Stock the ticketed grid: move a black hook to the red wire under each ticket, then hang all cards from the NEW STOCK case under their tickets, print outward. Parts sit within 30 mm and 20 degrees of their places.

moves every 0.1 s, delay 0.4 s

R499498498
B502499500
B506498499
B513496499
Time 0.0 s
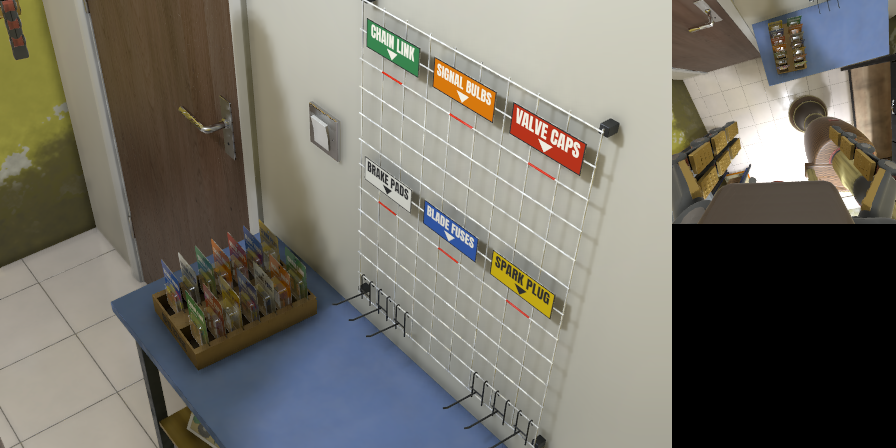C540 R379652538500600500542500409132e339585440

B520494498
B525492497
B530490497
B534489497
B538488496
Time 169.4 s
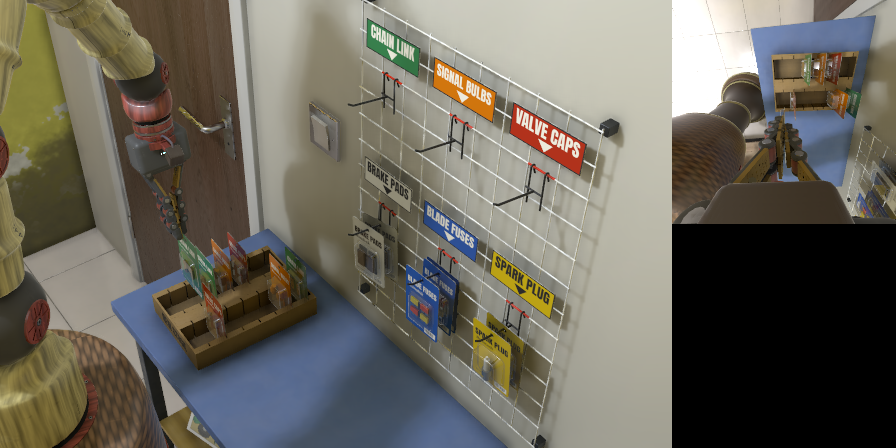C540 R427742539510598485583500556000e403597480

hold
hold
hold
R503493497
R508488496
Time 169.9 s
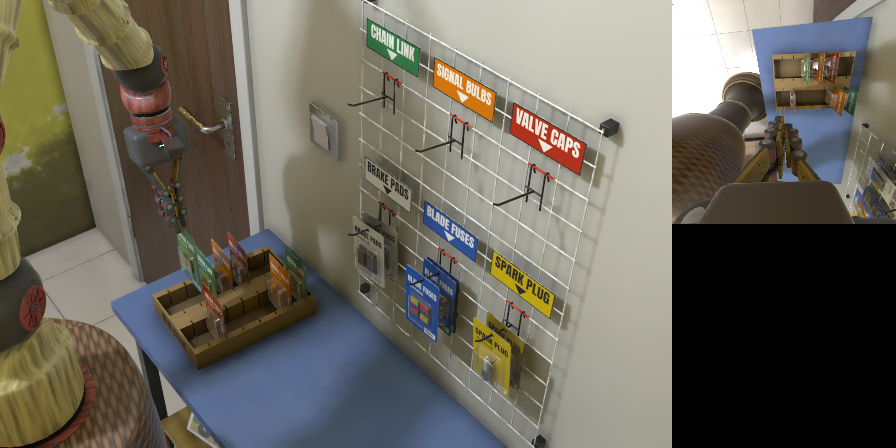C540 R427739539510598485583500556000e403592481

R515479493
R522470490500499500500
R528462488
R532458487
R533456487
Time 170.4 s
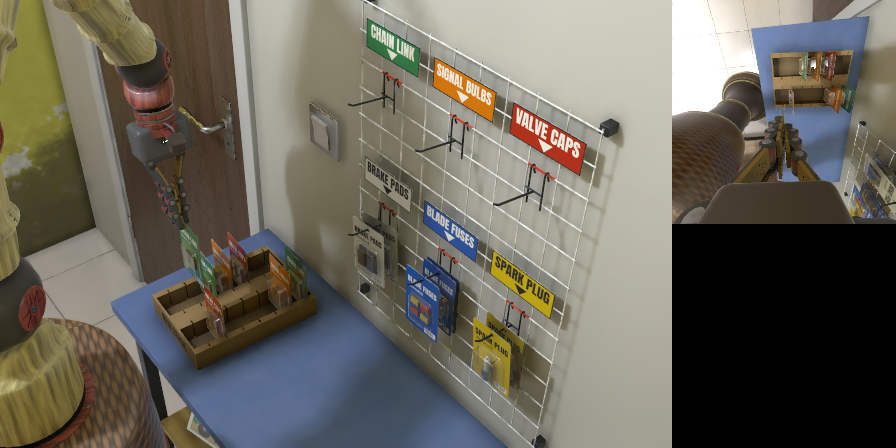C540 R431735538510598485583500556000e404590478

R533456488500499499500
R533457488499498499500
R533457487
R533456487499499499500
R533456487500499499500
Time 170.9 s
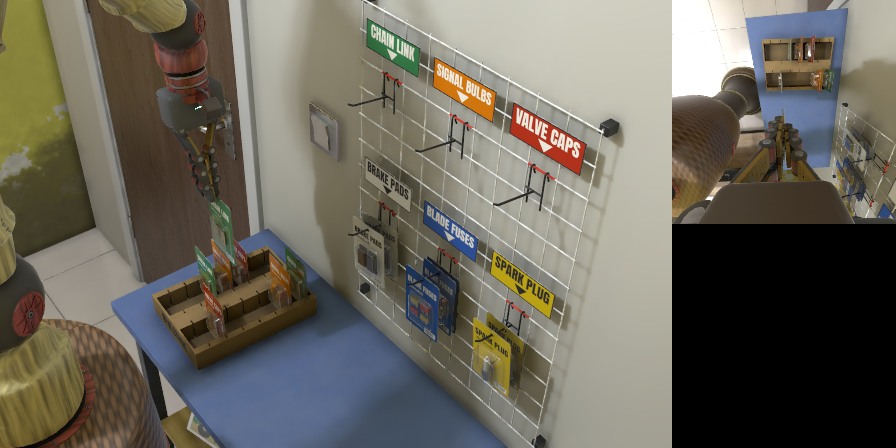C540 R446716533509599486582500557000e405584466

R533456487500499499500
R533456487
R533458488499499499500
R533461490
R532469496
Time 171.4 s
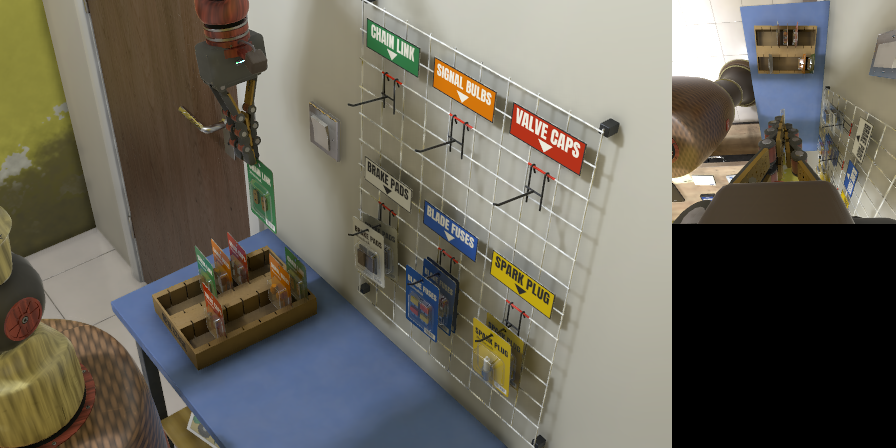C540 R464693526510599487581500559000e405580456

R530477503500499499500
R530485510
R528491513
R521495511
R512497507
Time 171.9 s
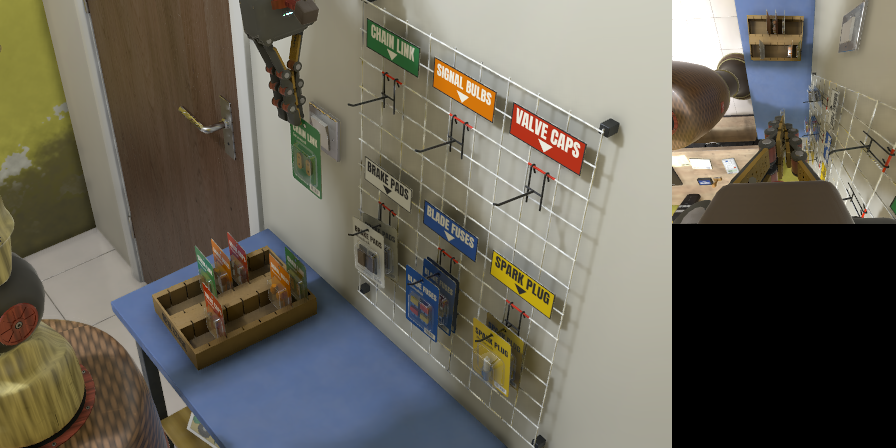C540 R484672523510599487580500560000e410579455

R504498502
hold
hold
hold
hold
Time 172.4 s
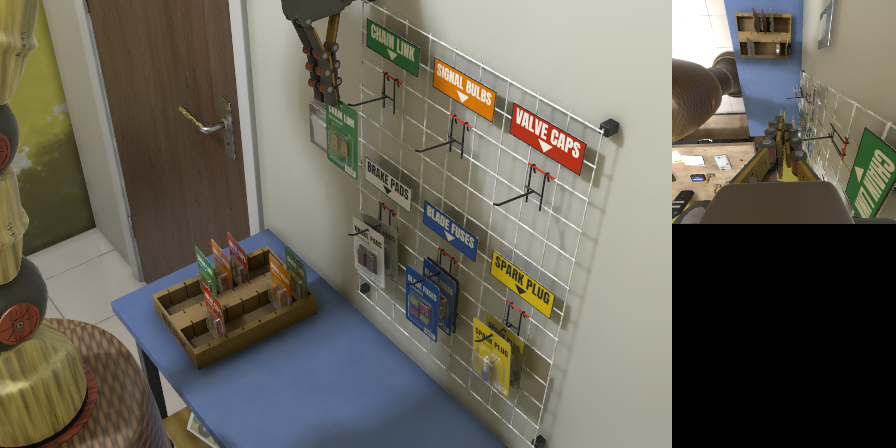C540 R494671529511598486579500561000e416581461

R501499499
hold
hold
hold
R499498498
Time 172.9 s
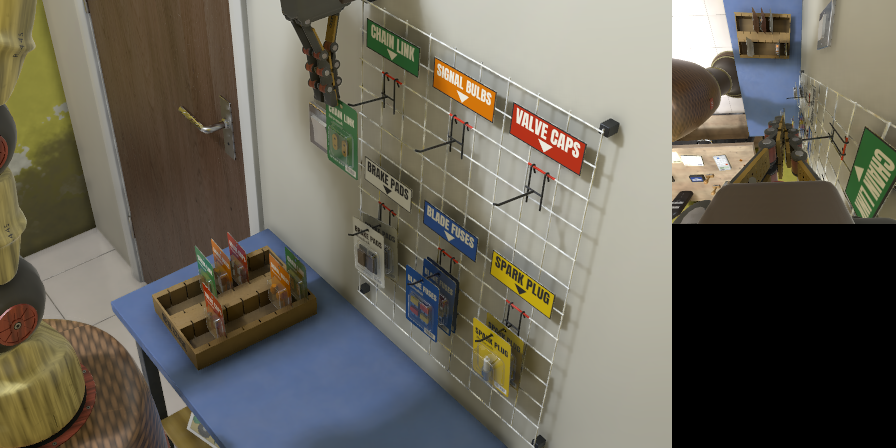C540 R494671529511598487579499561000e416581461

R501498500
R503498502500501501500
R504498502
R504499502
R503499501
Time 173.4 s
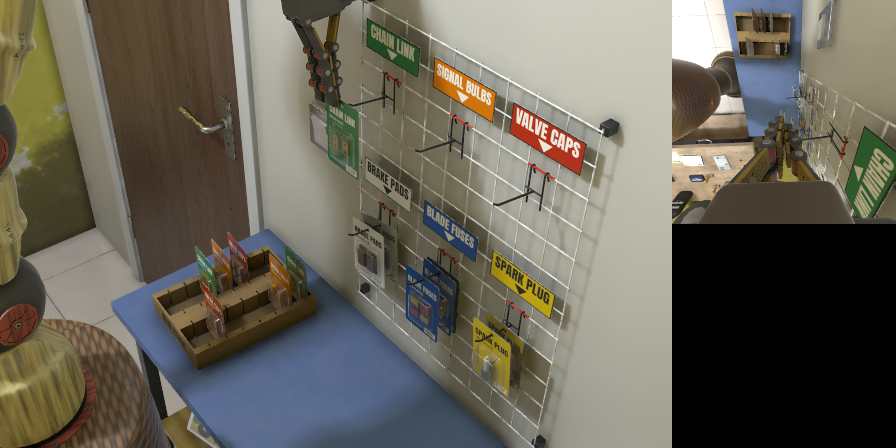C540 R494670529511598487579499561000e417581461

R502499500
R502500500
R503501501
R504502501
R504502501
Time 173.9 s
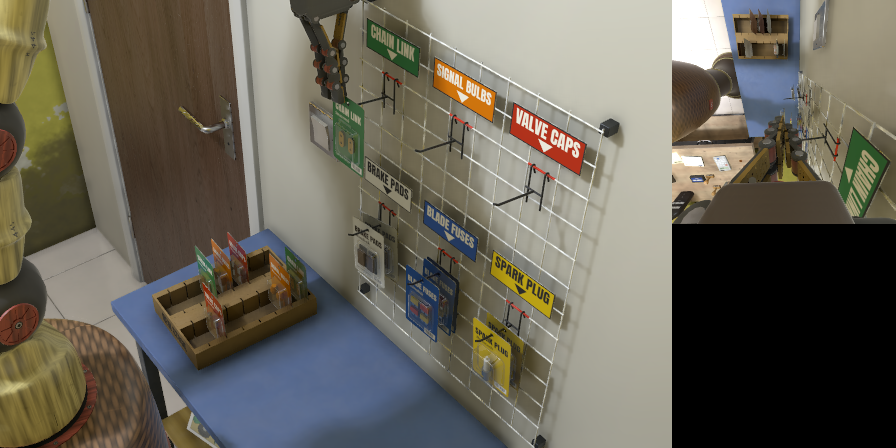C540 R497671531510599486580500560000e419582463

R503500501
R503499501
R503499501
R503499502500500499500
R503499502501500498500
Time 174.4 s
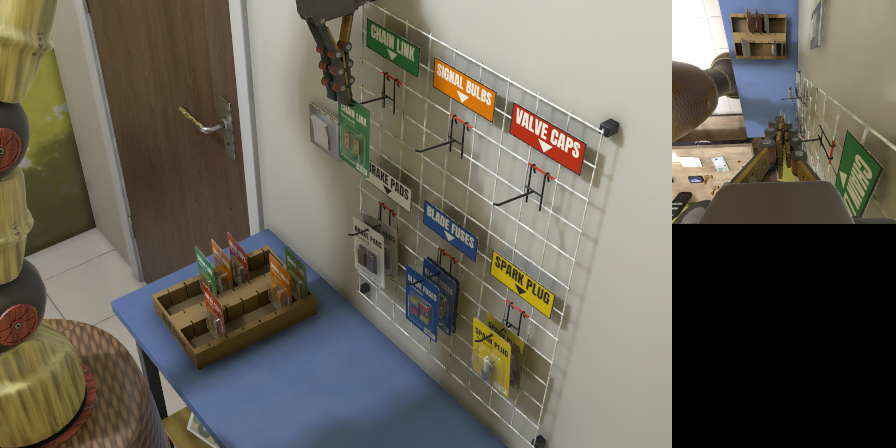C540 R499672533510599486580500560000e421583465

R504499502502500498500
R504499501503500497500
R504499501503500496500
R503499501503500495500
R503499502503500495500
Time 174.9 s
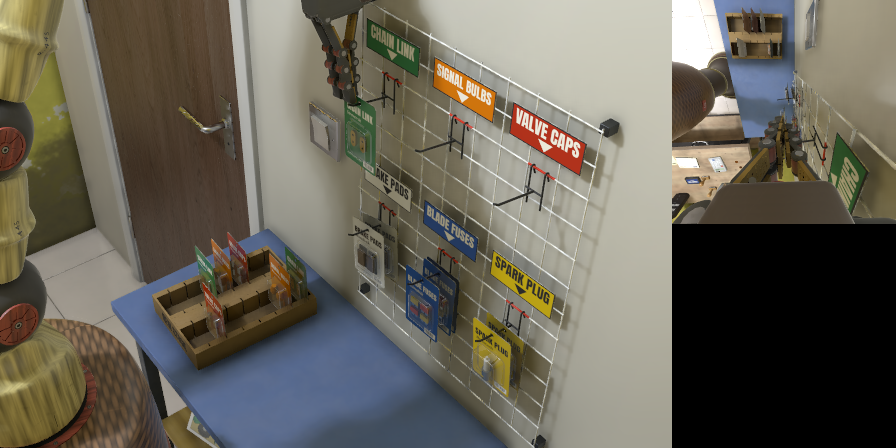C540 R501673534512598487580498560000e422584467

R503499502504500496500
R504499502504500496500
R504499501503500496500
R504499501503500496500
hold
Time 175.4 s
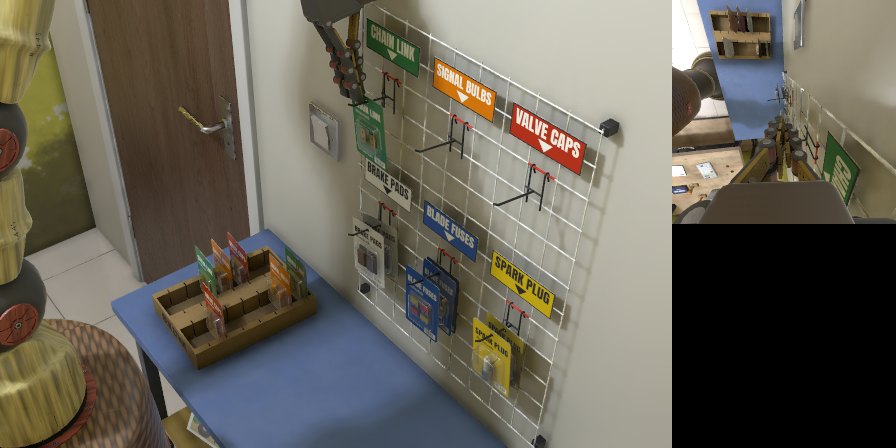C540 R504673536520598493579488560000e420583464

hold
R499498499
hold
R499498498500500500510
hold
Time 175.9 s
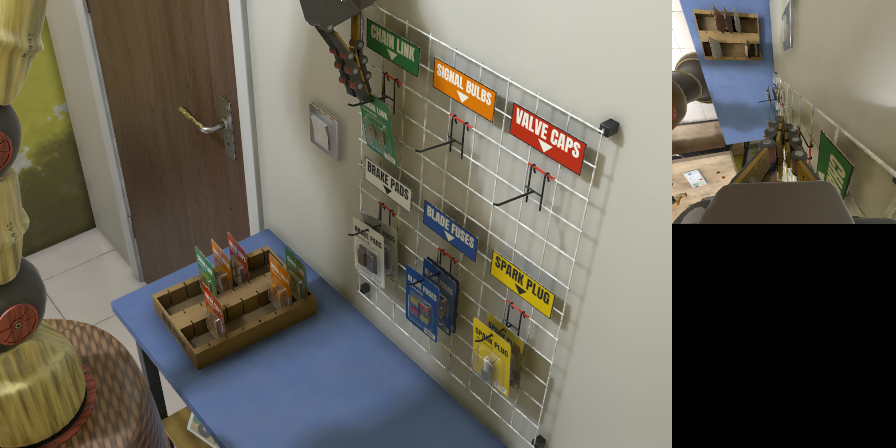C540 R505674537524597497579482559000e419582463

hold
R499493498500500500506
R499488498
R498484497
R495484495
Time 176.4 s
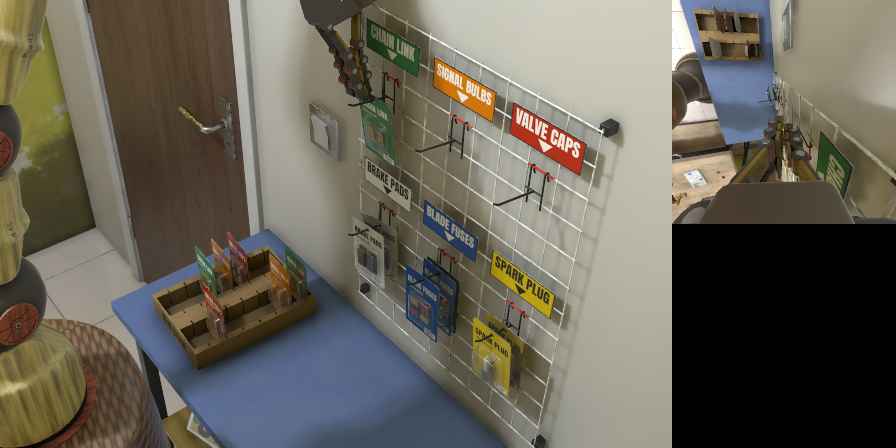C540 R505673537524597497579482559006e419582463

R488488490
R479494483
R468497475
R462499470
R461506473500500500500
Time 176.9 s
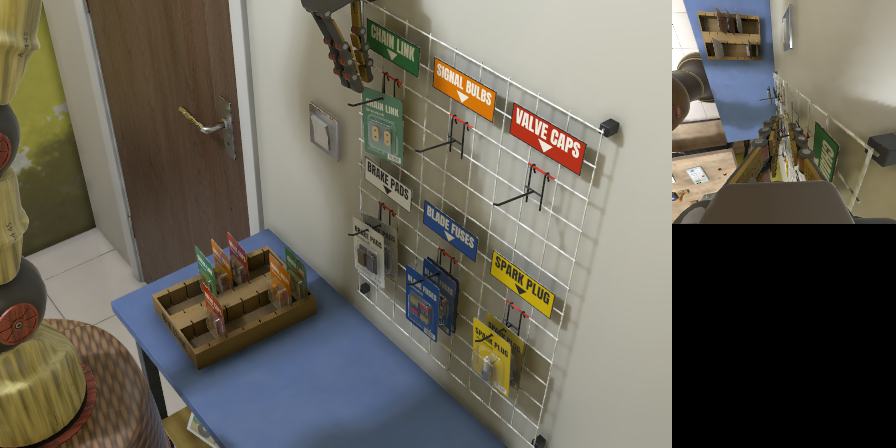C540 R503667536524597497579482559008e416581460

R464515480
R470527492499500501500
R475537501498500502500
R477543507498501503500
R477545509499501503500
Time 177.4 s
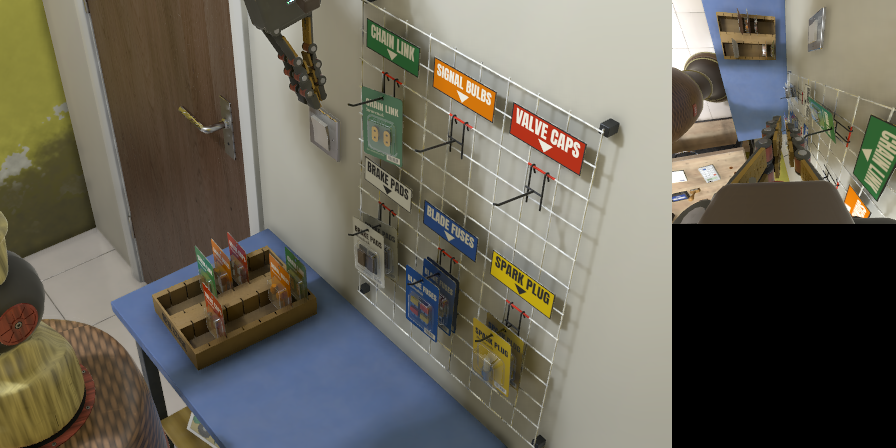C540 R484670523525597498578481559007e402577446

R477544508499501502500
R476543507499500502500
R476544507499500503500
R477545508499501503500
R478545510499501502500
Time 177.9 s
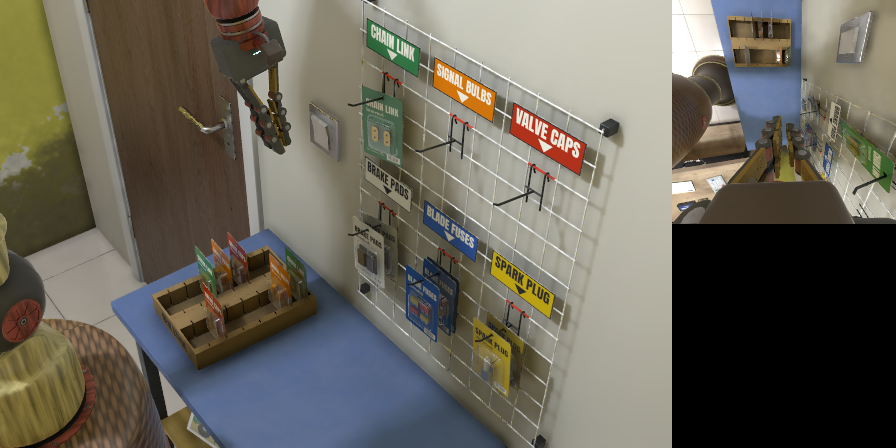C540 R472694527522597494580486558007e404579452

R477545509499501503500
R477545509
R477545509500500503500
R477544508499500503500
R478544509499501502500
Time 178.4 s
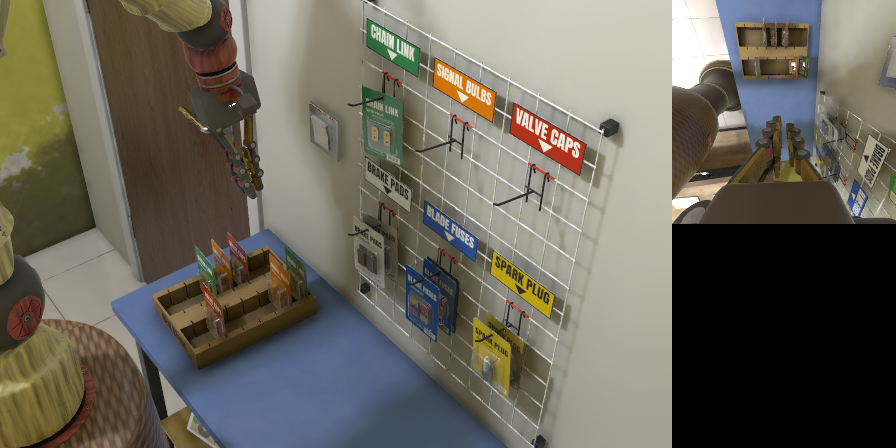C540 R460717532518598490581490558007e408584463

R477545509499501502500
R477545509499501503500
R477545509
R478544509500500502500
R480539507
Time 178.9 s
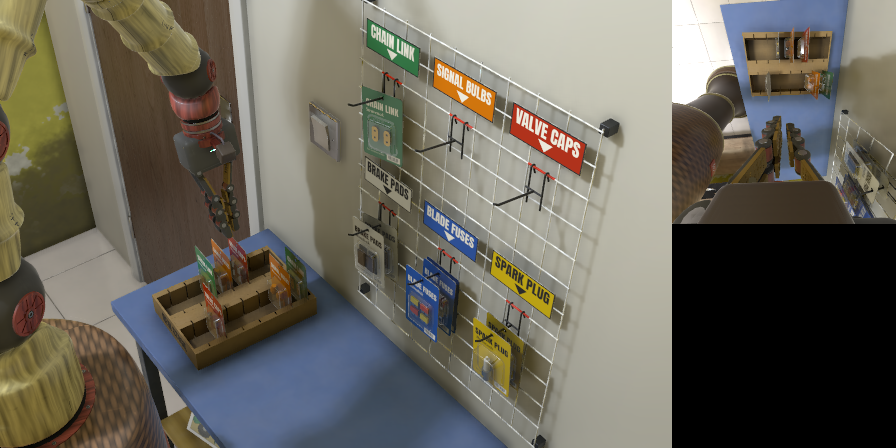C540 R447745538514598487582496557007e412596485

R483532507501500501500
R488522504501500501500
R493512502
R497504499
hold
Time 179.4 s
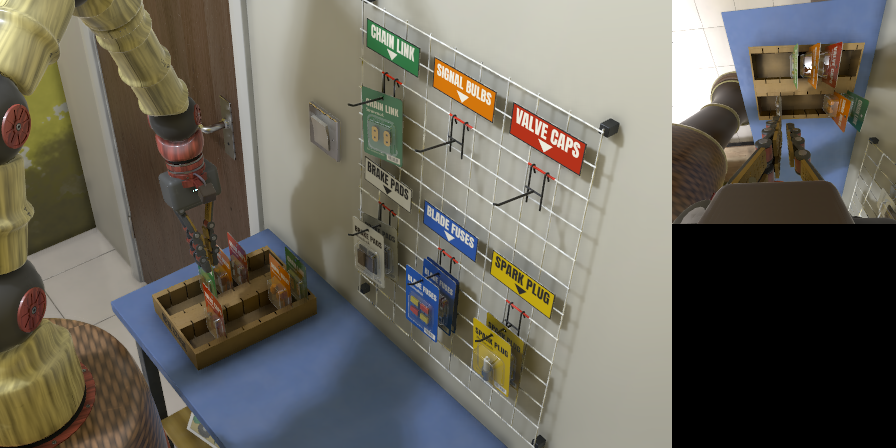C540 R437767543511598485583500556007e412608499

R500498499
hold
R500499499500500500510
R500502499
R499505498
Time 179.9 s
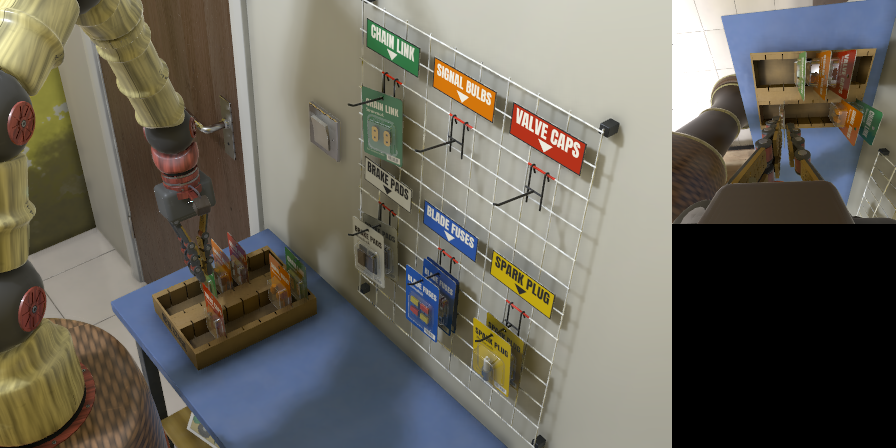C540 R434772544510598486583500556007e412612503

R499508498
R499510498
R500512498
R500512499500500500500
R500510499
R500507499
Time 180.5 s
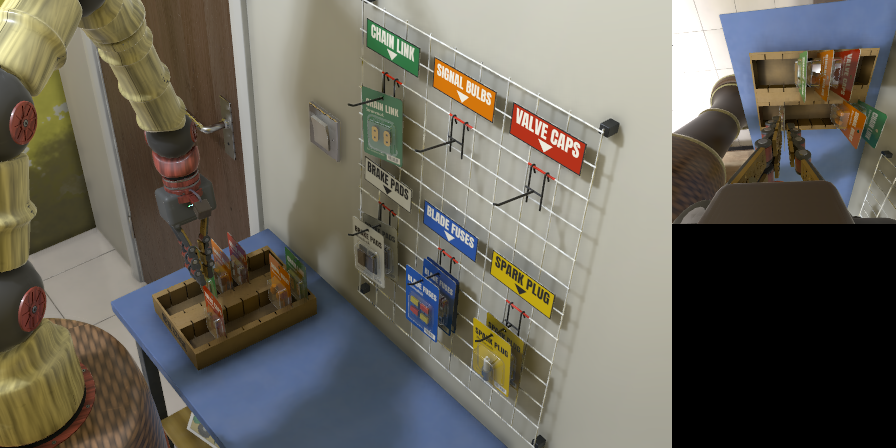C540 R434775544510598485583500556013e413615506

R500503498
hold
hold
hold
R500498499500500500483
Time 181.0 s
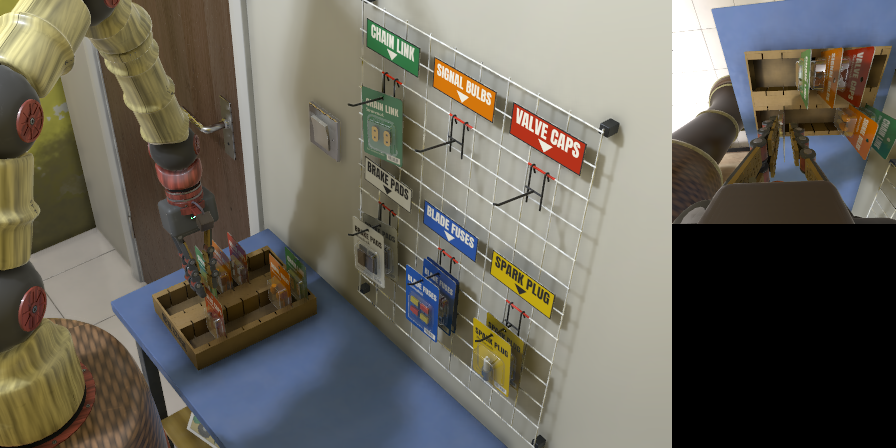C540 R434782544510598485583500556017e414619509

hold
hold
hold
hold
hold
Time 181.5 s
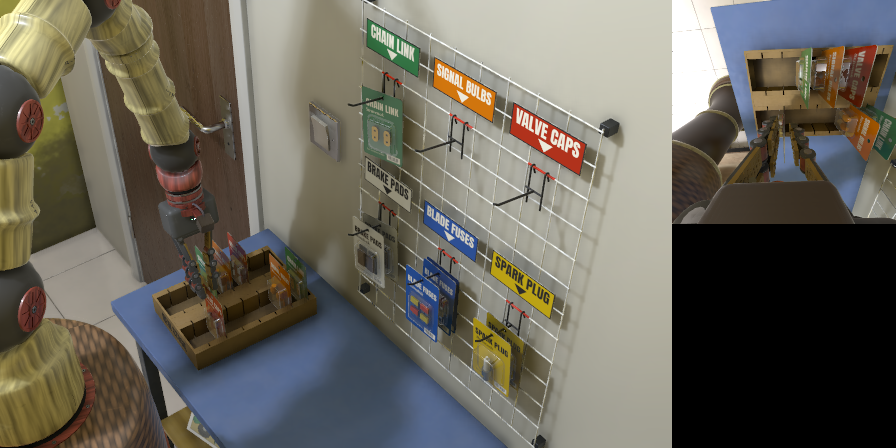C540 R434782544510598485583500556017e414619509

hold
hold
hold
hold
R499497499
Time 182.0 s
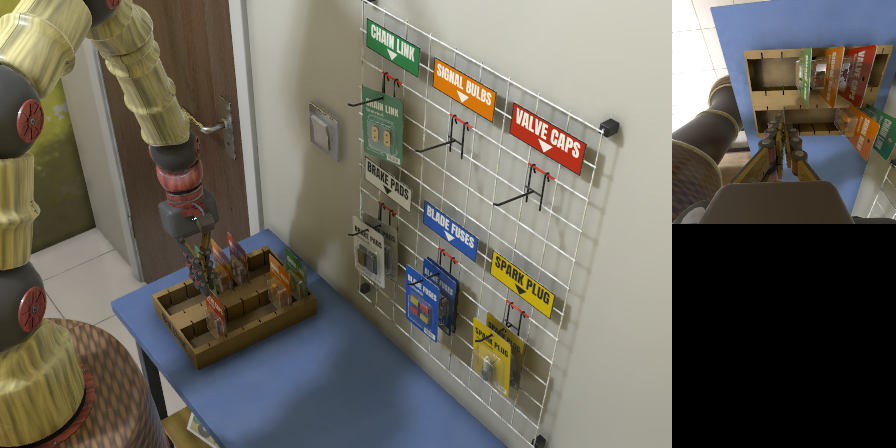C540 R434782544510598485583500556001e414619509

R499493499
R499486499
R499476498
R500468498
R500463498
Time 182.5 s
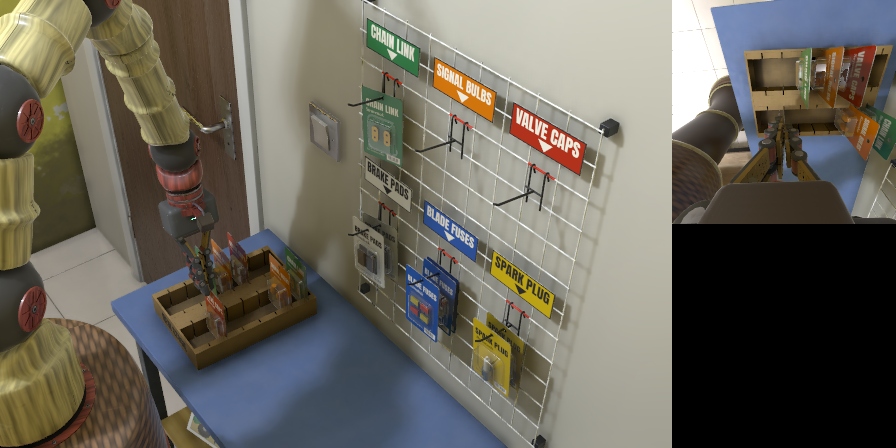C540 R434781544510598485583500556000e413619508

R500459499
R501453498
R504448496
R510448488
R518451482
